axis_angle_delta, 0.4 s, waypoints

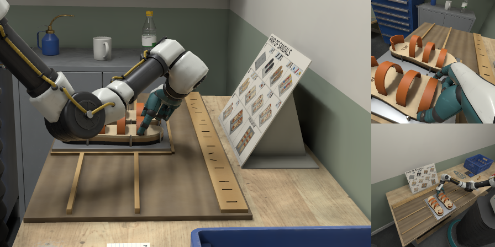R 494 -213 66, -31 37 -88, 76 65 1, 54, tips 18 0 125, 16 92 126, 7 45 63, -10 43 56, -22 42 51. Base. Camera -662 -1187 525, 78 56 -29, 59 -80 3

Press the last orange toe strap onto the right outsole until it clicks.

position: 0.1 0.0 -0.1; rotation: -0.14 -0.25 -0.96 0.3; gripper: 5.8; thumb: 0.0 -0.3 0.0; index: -0.1 0.2 0.0; middle: 0.0 0.0 0.0; ring: 0.0 0.0 0.0; little: 0.0 -0.1 0.1
base: 0.1 0.0 0.0
